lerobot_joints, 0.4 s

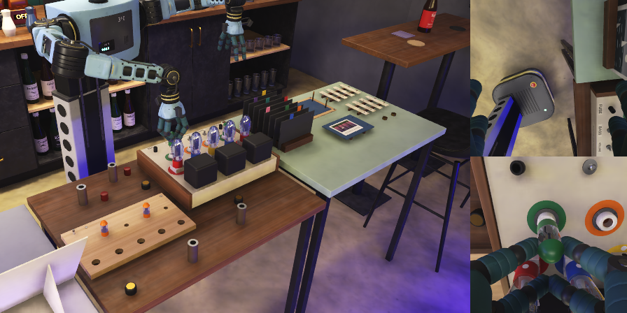R joints 97 29 -110 99 85 -71 -4, 488 -86 154, 14 -2 -99, 25 97 1, 13, tips 19 -13 129, 19 16 131, -19 5 126, -19 -4 127. L joints 101 90 -85 117 -83 104 6, 372 400 305, 0 0 -100, 93 -37 0, 112, tips 19 66 131, 19 -66 131, -19 -66 131, -19 66 131. Torso joints 732. Base. Camera 1388 -1096 952, -45 71 -54, 82 57 7
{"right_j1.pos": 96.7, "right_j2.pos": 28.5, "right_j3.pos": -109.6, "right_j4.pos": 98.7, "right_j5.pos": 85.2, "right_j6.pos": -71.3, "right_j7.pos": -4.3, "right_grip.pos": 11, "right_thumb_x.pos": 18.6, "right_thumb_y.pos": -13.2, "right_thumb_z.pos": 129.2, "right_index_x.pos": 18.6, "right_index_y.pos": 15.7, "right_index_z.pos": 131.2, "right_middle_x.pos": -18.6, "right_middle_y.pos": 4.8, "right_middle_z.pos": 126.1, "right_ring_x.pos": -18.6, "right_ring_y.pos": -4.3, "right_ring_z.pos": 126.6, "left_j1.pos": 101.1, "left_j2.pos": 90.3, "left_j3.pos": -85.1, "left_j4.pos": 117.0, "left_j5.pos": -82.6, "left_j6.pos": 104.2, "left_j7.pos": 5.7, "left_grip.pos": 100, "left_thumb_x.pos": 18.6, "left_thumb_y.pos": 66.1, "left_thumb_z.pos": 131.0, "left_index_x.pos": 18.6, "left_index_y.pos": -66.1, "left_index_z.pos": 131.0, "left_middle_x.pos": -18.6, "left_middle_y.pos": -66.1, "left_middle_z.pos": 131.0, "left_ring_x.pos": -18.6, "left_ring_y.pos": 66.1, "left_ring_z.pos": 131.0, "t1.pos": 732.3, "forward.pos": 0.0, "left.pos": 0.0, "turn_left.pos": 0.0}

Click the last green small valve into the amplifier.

{"right_j1.pos": 92.9, "right_j2.pos": 30.6, "right_j3.pos": -110.0, "right_j4.pos": 96.7, "right_j5.pos": 83.5, "right_j6.pos": -65.6, "right_j7.pos": -7.0, "right_grip.pos": 0, "right_thumb_x.pos": 18.6, "right_thumb_y.pos": 18.7, "right_thumb_z.pos": 109.4, "right_index_x.pos": 18.6, "right_index_y.pos": -32.2, "right_index_z.pos": 89.7, "right_middle_x.pos": -18.6, "right_middle_y.pos": -28.4, "right_middle_z.pos": 96.5, "right_ring_x.pos": -18.6, "right_ring_y.pos": 30.4, "right_ring_z.pos": 96.4, "left_j1.pos": 101.1, "left_j2.pos": 90.3, "left_j3.pos": -85.1, "left_j4.pos": 117.0, "left_j5.pos": -82.7, "left_j6.pos": 104.2, "left_j7.pos": 5.6, "left_grip.pos": 100, "left_thumb_x.pos": 18.6, "left_thumb_y.pos": 66.1, "left_thumb_z.pos": 131.0, "left_index_x.pos": 18.6, "left_index_y.pos": -66.1, "left_index_z.pos": 131.0, "left_middle_x.pos": -18.6, "left_middle_y.pos": -66.1, "left_middle_z.pos": 131.0, "left_ring_x.pos": -18.6, "left_ring_y.pos": 66.2, "left_ring_z.pos": 131.0, "t1.pos": 732.4, "forward.pos": 0.1, "left.pos": 0.1, "turn_left.pos": 0.0}
